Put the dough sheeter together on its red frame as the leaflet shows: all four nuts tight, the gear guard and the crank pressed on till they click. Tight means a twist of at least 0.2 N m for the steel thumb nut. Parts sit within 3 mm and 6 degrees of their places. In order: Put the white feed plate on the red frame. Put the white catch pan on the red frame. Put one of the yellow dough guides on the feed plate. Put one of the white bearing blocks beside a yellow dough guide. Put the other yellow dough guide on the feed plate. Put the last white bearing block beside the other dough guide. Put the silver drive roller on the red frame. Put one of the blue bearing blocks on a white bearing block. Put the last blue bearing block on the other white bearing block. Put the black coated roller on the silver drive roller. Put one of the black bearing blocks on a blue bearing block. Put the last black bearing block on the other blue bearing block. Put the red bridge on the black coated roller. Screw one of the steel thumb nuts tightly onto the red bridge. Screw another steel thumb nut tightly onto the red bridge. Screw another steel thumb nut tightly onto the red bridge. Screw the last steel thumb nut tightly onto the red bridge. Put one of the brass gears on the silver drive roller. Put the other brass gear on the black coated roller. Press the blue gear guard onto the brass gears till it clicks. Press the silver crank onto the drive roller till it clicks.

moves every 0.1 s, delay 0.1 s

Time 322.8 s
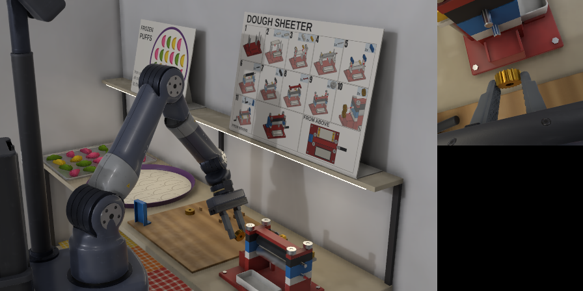C518 R515697646536580452417503444030e463583637

R508504485490499496500
R504503492
hold
hold
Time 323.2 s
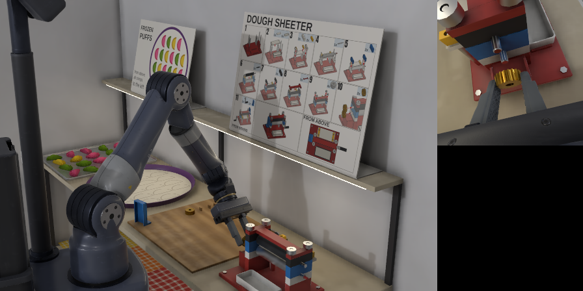C518 R518698641540571443418501443030e465586639

R499499499
R500499498
R502499496
R503499494
R503499494
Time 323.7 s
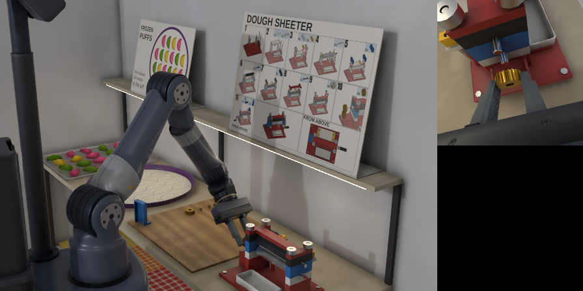C518 R519698640540571443418501443030e465586638

R502499494499500500500
R502500494
R502500495
R503499495
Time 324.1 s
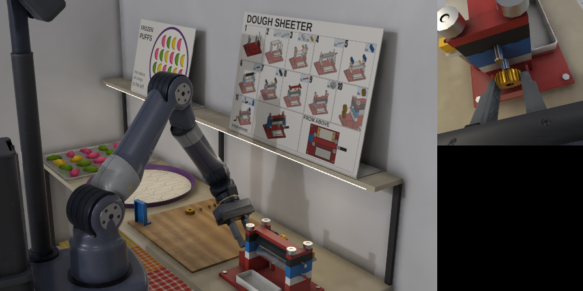C518 R520698638540571442418500443030e466586638

R503499495
R503499494
R503499494
R503499495
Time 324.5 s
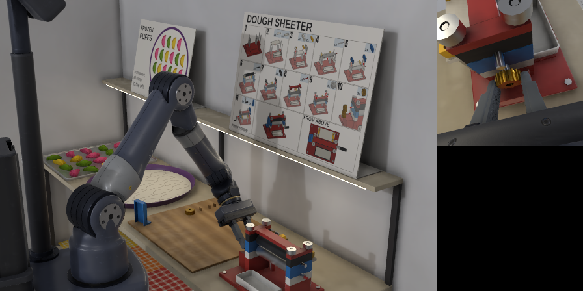C518 R521698636540571442418500443030e467586637

R502499495
R502499495
R502500495500500500510
R501500497500500500508
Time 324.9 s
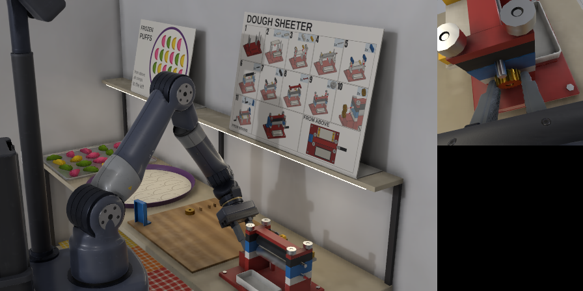C518 R523698634540571442418500443030e468585636

hold
hold
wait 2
R494495507502500501500
R487491518504500502500
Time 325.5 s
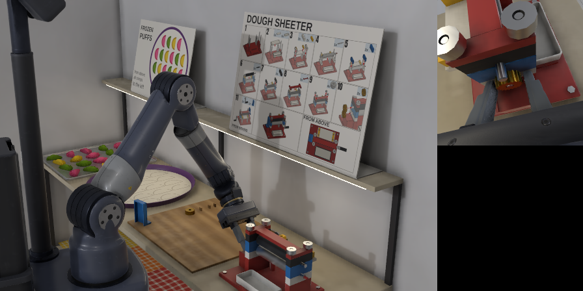C518 R523699634540571442418500443038e468585636

R480489531510500507500
R475489542517501512500
R473490549522500515500
R472492553524500517506
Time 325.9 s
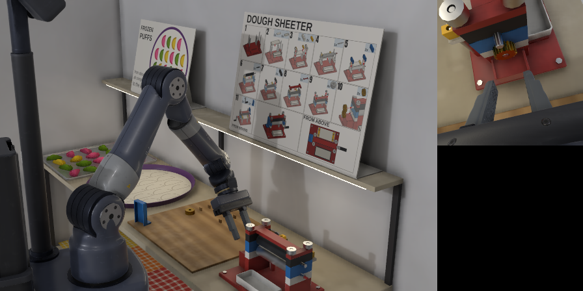C518 R515694647532582453418500443038e461580634

R472493554526500518500
R473495554526500519510
R473496556527500519500
R474497557528500519512
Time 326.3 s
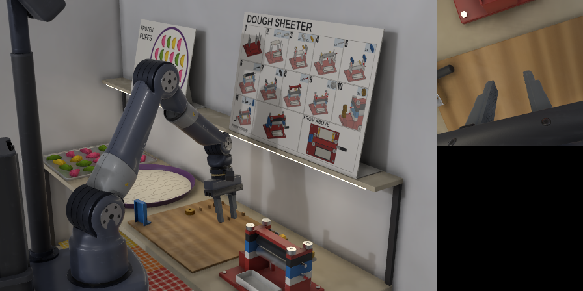C518 R503692670509599486418499443038e458576631

R474499557528500519500
R474501556528500520500
R474504555528500519500
R474506554527501518500
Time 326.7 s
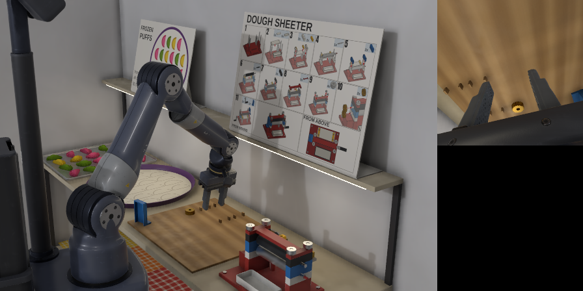C518 R492691694482595524418499442050e461579632

R476510548524501516500
R480513539519500513500
R485514527513500509500
R490511517507501504500
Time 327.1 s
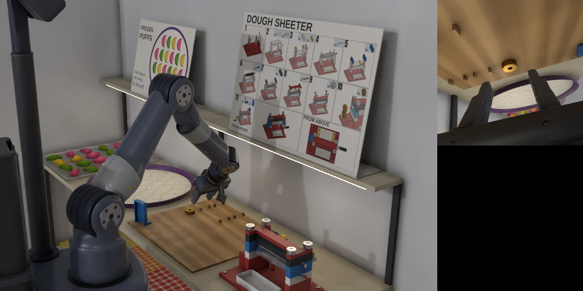C518 R481695715462576553418499442050e467588640

R494506507503501502500
hold
hold
hold
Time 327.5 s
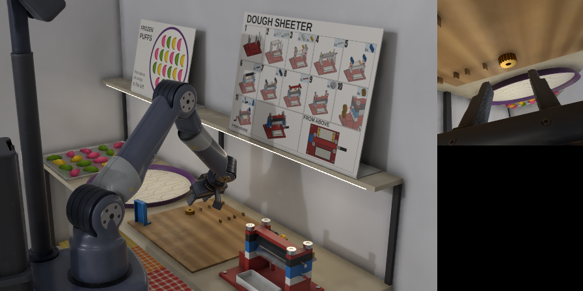C518 R479699720459570558418499443050e468592644

R497505504500500500497
R493512509
R489519515
R488521517501500499500
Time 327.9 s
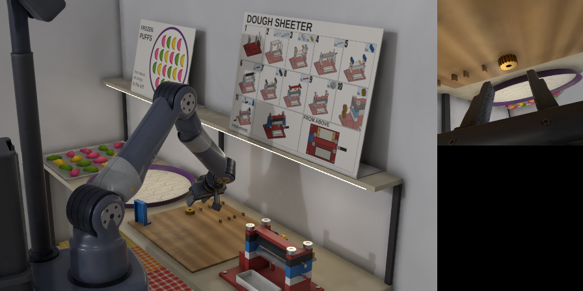C518 R477703723459570558418499443047e468596648

R489519515
R491514512
R493510508
R495508506
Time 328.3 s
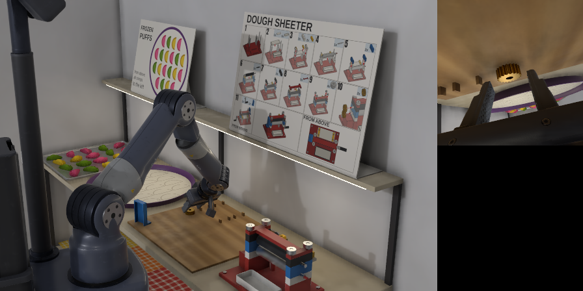C518 R473710729459570558418500443047e467601652

hold
hold
hold
R500499499500500500474
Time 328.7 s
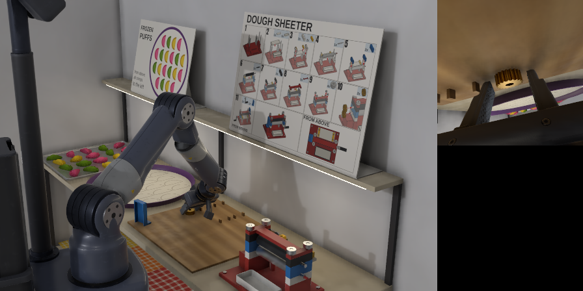C518 R471712731459570558418500443047e467603654

hold
hold
hold
hold
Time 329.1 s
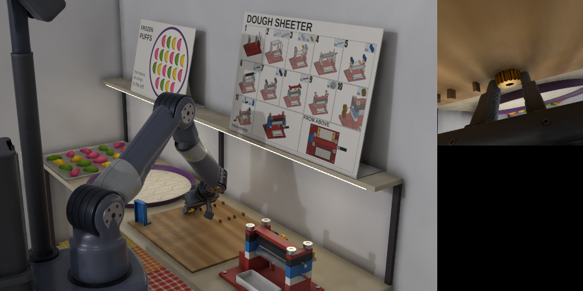C518 R471712731459570558418500443030e467603654

hold
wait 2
R500489498499500499500
R501478495496500497500
R506469485489500493500
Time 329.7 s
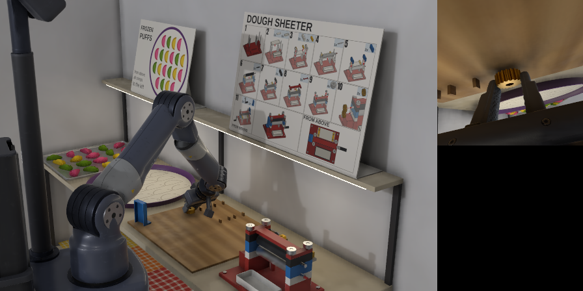C518 R472709730460572557418500443029e466602654

R512466473482500488500
R518468461479500485500
R523474453477500484500
R527478447476500483500
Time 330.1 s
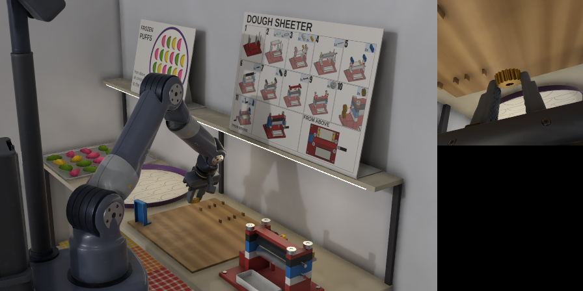C518 R477696718474589537418500443029e460588645

R528481444475500483500
R527485443476500483500
R528488442477500483500
R529490441477500484500
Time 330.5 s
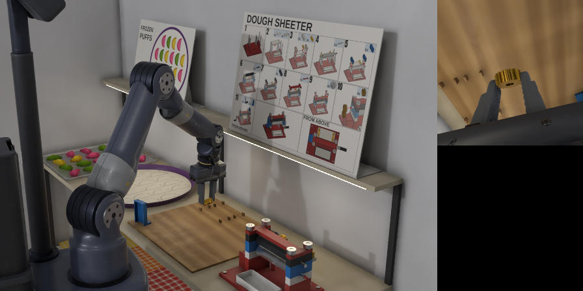C518 R489689694498600503418500443029e454579637

R529491442477500485500
R530493441478500485500
R530495440478500484500
R529498442478500485500
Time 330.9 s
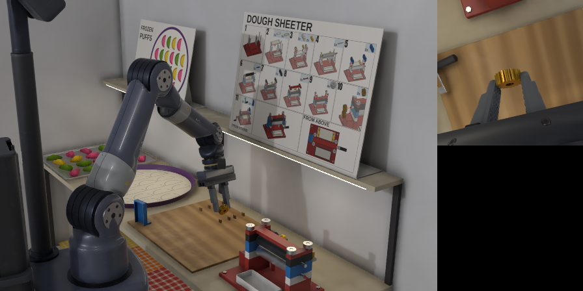C518 R504686666523592468418501443029e454576633

R529501445479500486500
R527505450482500487500
R523508458486500490500
R517508470490500493500
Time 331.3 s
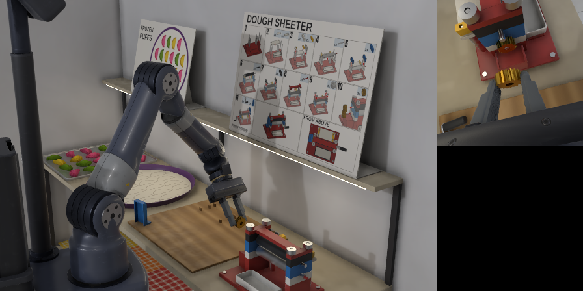C518 R514688648537577448418501443029e457578634

R511508480
R505505490498500499500
hold
hold
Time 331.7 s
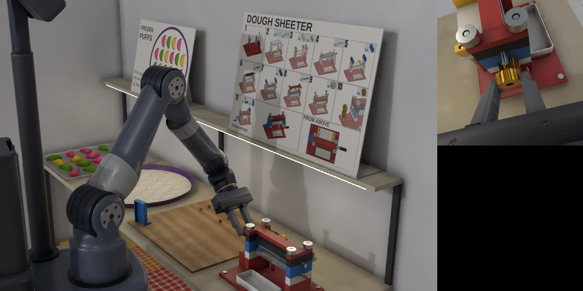C518 R518690641540571442418500443029e462581635

R499499499
hold
R501499497
R502499495
R503499494
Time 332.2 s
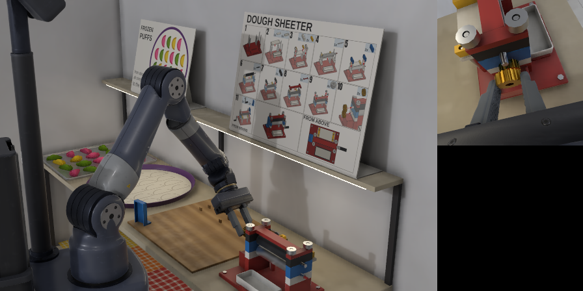C518 R519690640540571442418500443029e462581635

R502499494
R502500494
R502500495
R503499495
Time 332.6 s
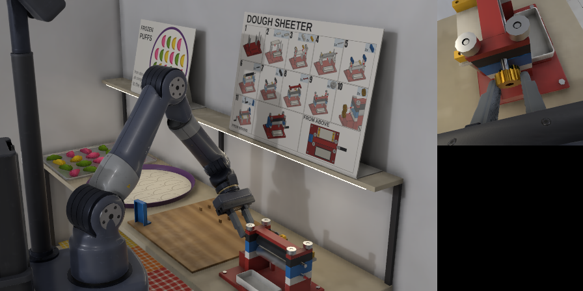C518 R520690638540571442418500443029e462581634

R503499495
R503499495
R503499494
R503499494
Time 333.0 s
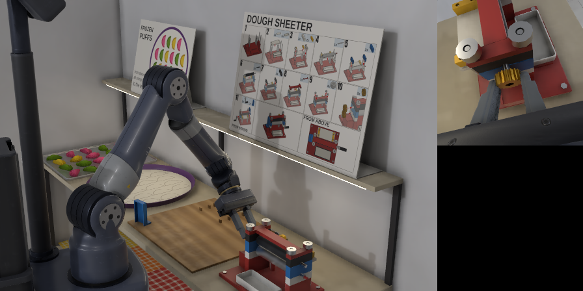C518 R521690636540571442418500443029e463581633

R503499494
R502499495
R502499495500500500510
R501499497500500500509
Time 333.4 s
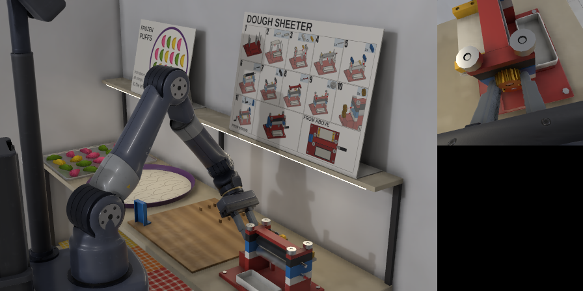C518 R523690634540571442418500443032e464580632

hold
hold
hold
hold
R494495507
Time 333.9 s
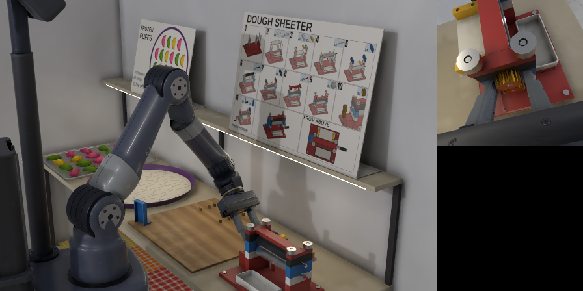C518 R523690634540571442418500443038e464580632

R487490517
R478484530
R472480539500499500500
R468480542499495506500
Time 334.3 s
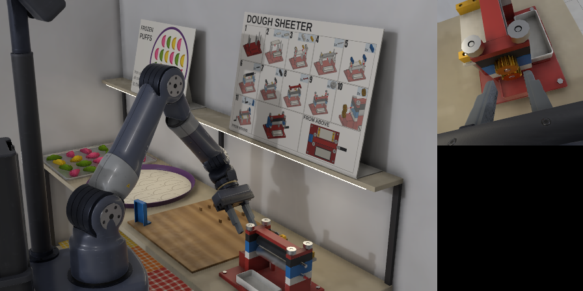C518 R517686642540571442418500443038e460579634

R463482544499489512500
R459486542500484517500
R455490540500480521506
R453495537501477522500
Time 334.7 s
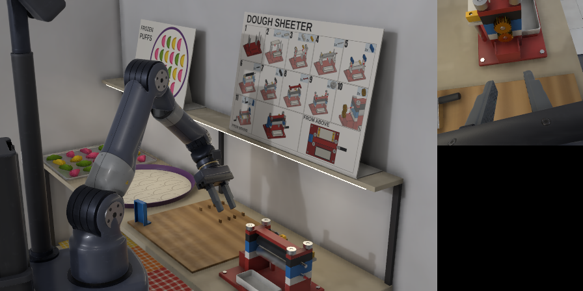C518 R502679661538576448428488431038e449577637

R452497537502475522511
R451498535502475521500
R451499535503474520509
R451500534504472519500
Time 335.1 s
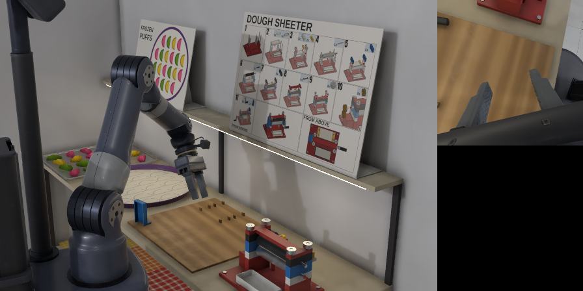C518 R481677677528587460463472412054e441574637

R451501533504472518505
R452502532505472517500
R451502532506470516500
R452503531508469515500
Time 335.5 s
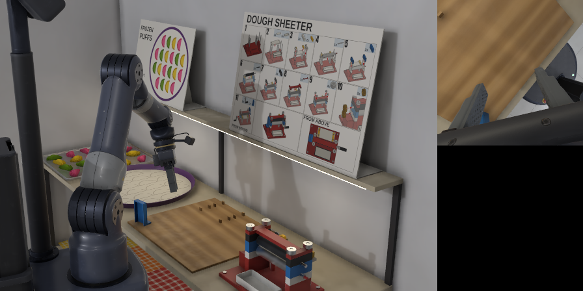C518 R457678693516596477516475405067e432573638

R454504529508469514500
R459505526509470512500
R465505522509472510500
R476505515507479507500
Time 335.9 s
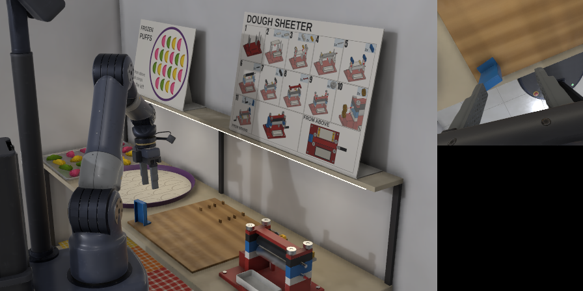C518 R438679706505600494560492420067e427573639

R487505508505487504500
R495503503503493503500
R499501500
hold
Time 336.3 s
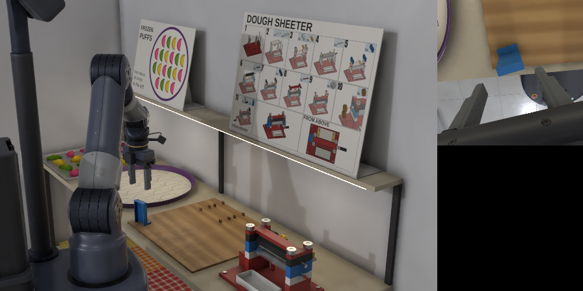C518 R433681709500600500573500432067e427574640

hold
hold
hold
R500508499500500500497
R500517499
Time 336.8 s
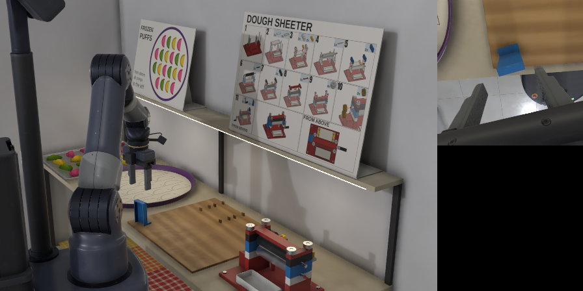C518 R433682709500600500573500432067e427574641

R500527499
R500530500
R500527499
R500520499
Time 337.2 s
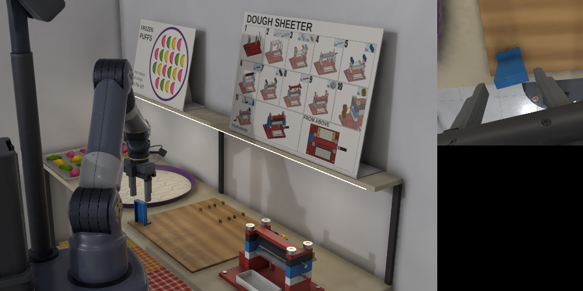C518 R433695709500600500573500432064e428579647

R501515499
R501512499
R500506499
hold
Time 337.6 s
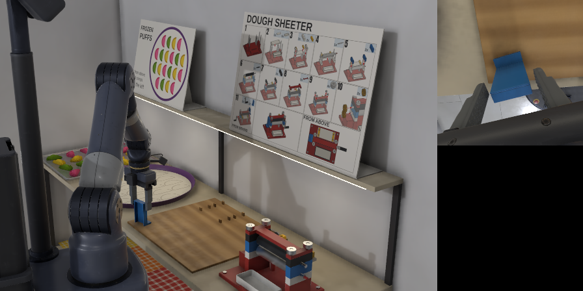C518 R433700709500600500573500432064e428581649

hold
R500499499501501500474
hold
R500499499500500500500
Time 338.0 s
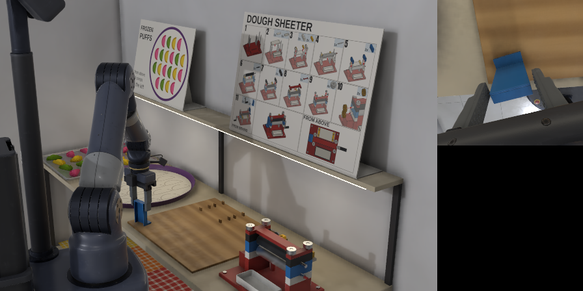C518 R433700709500600501573501431051e428581649

hold
hold
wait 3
R501488499500498500500
R504476497500495500500
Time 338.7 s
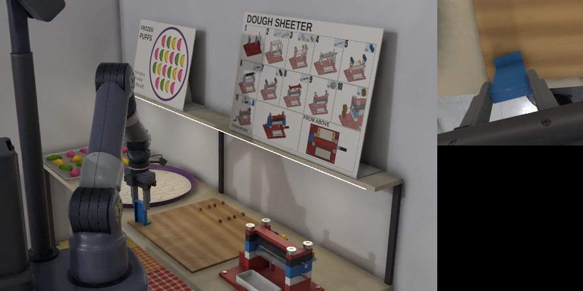C518 R433700709500600500573500431047e428581649

R514467488500489500500
R525465479500483500500
R535468472500480500500
R542473467500479500500
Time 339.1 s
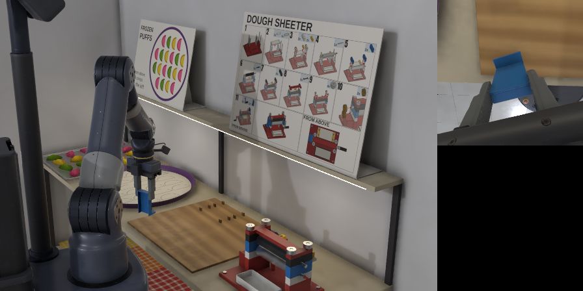C518 R439688705500600501583501444047e430574640

R545478464500479499500
R545482463499480499500
R546486462499481499500
R548488461499480500500
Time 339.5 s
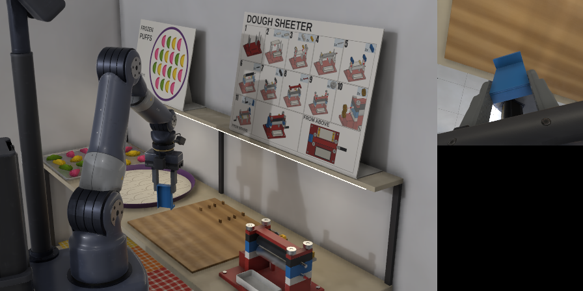C518 R460677688500600501597500476047e437566623

R548491461500480500500
R549493461500480500500
R549495461500481499500
R548497461499481499500
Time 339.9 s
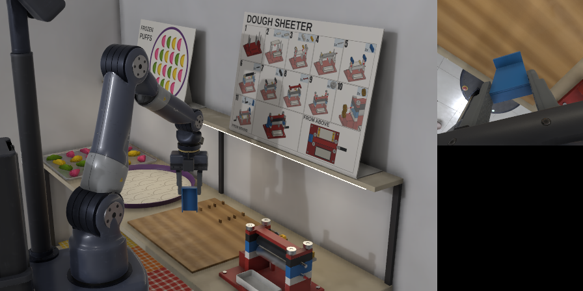C518 R478673674499600501600501501047e441564617

R548500460499481499500
R548503461500480499500
R548507461500480499500
R546512462499481499500
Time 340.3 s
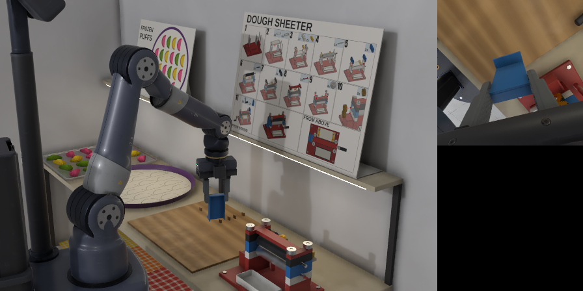C518 R499673657500600501595500530047e448565611

R540518466499482499500
R532522472500484500500
R520522481500490500500
R510519490
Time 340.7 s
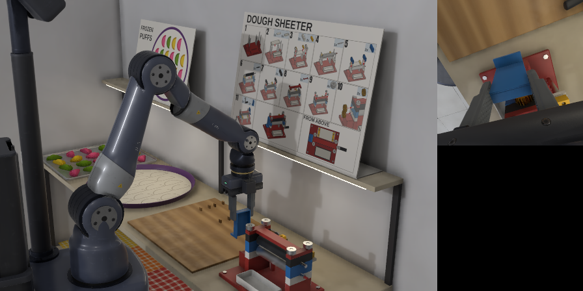C518 R516680643500600501584500554047e459568610

R503511496
hold
hold
hold
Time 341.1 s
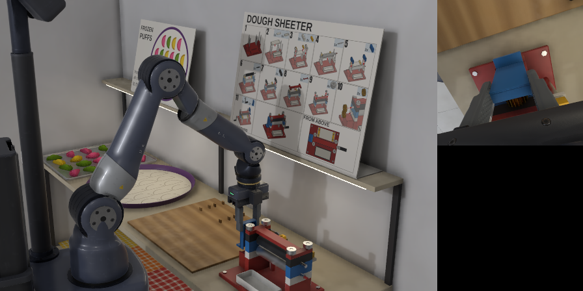C518 R519686640500600500582500557047e463571610

R500500498
R501500496
R502501495
R503501494
R503500495500500499500
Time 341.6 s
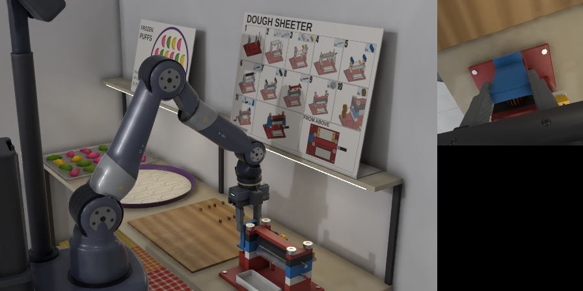C518 R519686639500600500582500557047e464571610

R503500495
R503500495
R503500495
R502500495
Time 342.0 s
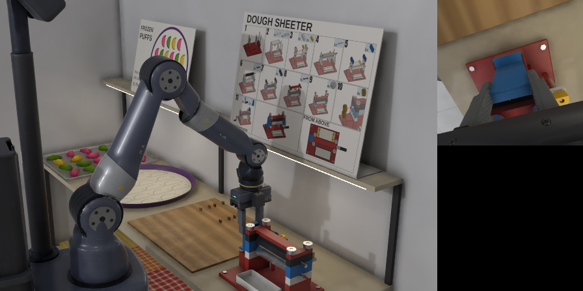C518 R521686637501600500582499557047e464571609

R502500495
R501501496
R500503498
R500503500
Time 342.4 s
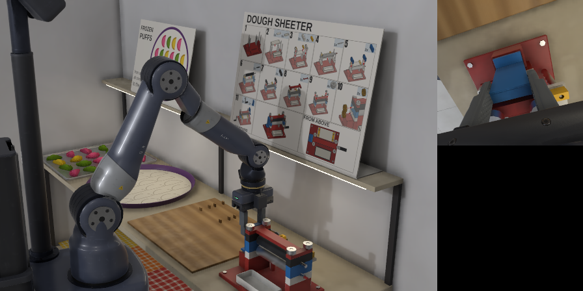C518 R522687636501600500582499557047e465571609

R500501500
hold
hold
R499502499
R499505499
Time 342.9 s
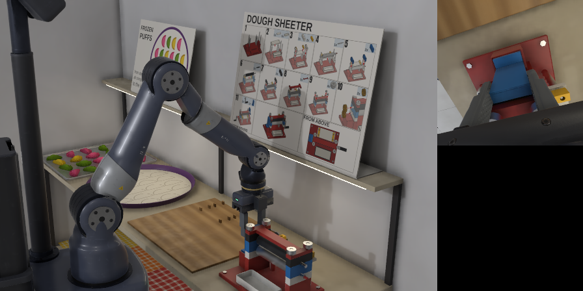C518 R522688636501600500582499557047e466572609

R499507499
R499509499
hold
hold
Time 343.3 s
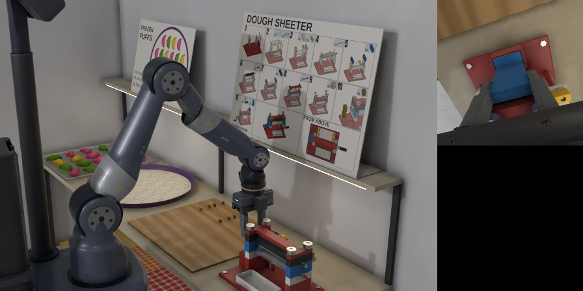C518 R522688636501600501582499557047e466572609

R499504499
R499501499
R499500499
hold
hold
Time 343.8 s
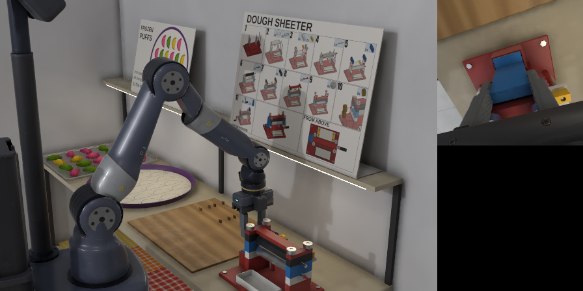C518 R522688636501600501582499557047e466572609

hold
R499498500
hold
R499499499
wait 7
R499500500500500500510
R499500500500500500509
hold
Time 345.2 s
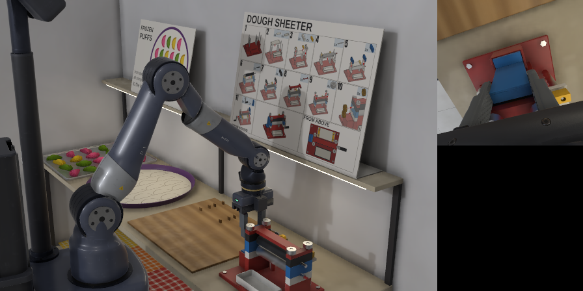C518 R522688636500600500582499557053e466572609

hold
hold
R500499499
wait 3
R500489499
R500477499
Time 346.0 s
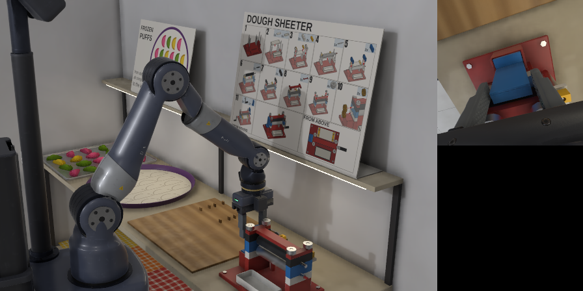C518 R522687636500600500582499557056e465571609

R500467499
R500462499501502500500
R501460500507510498500
R503460501514518495500
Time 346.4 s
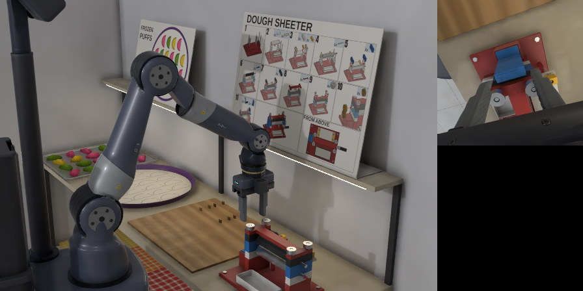C518 R522673636501600502584498554056e459568606

R504466503519525495500
R504474506521529497496
R505481509522530499500
R505485511522530502491
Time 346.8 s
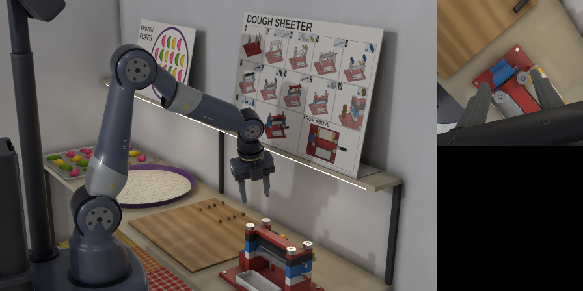C518 R524659638514594531598482510052e446562597

R505490512522530506500
R506495513522528509493
R507499514522528512500
R508502515521527515493
